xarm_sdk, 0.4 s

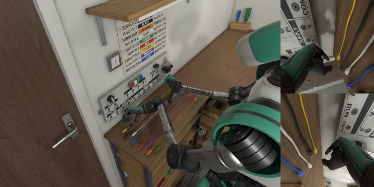R 600 -294 58, 6 -83 -55, 100 4 5, 7, tips 15 31 124, 15 62 126, 6 44 75, -10 40 66, -21 39 60. L 595 177 56, 5 83 -56, -100 2 -5, 7, tips 15 -31 124, 16 -62 125, 6 -44 74, -10 -40 66, -22 -39 60. Base. Camera 26 596 831, 56 -54 -63, -74 -66 -9
right.set_servo_cartesian([600.4, -294.4, 58.3, 175.1, 56.3, 88.0])
right.set_gripper_position(64)
right.move_thumb(15.3, 30.8, 124.1)
right.move_index(15.4, 62.1, 125.6)
right.move_middle(6.1, 44.0, 74.8)
right.move_ring(-9.7, 40.1, 66.1)
right.move_little(-21.3, 39.1, 59.9)
left.set_servo_cartesian([595.3, 177.1, 56.1, -174.8, 55.6, -87.0])
left.set_gripper_position(62)
left.move_thumb(14.8, -31.0, 124.4)
left.move_index(15.6, -62.1, 125.4)
left.move_middle(6.3, -43.9, 74.3)
left.move_ring(-10.0, -40.3, 66.1)
left.move_little(-21.5, -39.2, 59.8)
base.move(0.0, 0.0, 0.0)

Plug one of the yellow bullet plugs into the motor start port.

right.set_servo_cartesian([621.6, -297.6, 41.0, 173.8, 56.6, 85.1])
right.set_gripper_position(65)
right.move_thumb(15.3, 30.6, 124.2)
right.move_index(15.7, 62.9, 125.1)
right.move_middle(6.1, 43.9, 74.8)
right.move_ring(-9.8, 40.2, 65.4)
right.move_little(-21.1, 39.1, 60.0)
left.set_servo_cartesian([617.4, 177.2, 37.4, -173.9, 55.5, -85.3])
left.set_gripper_position(68)
left.move_index(14.8, -62.6, 125.9)
left.move_middle(6.3, -43.8, 73.6)
left.move_ring(-10.1, -40.5, 66.0)
left.move_little(-21.3, -39.2, 59.9)
base.move(-0.1, -0.3, 0.0)
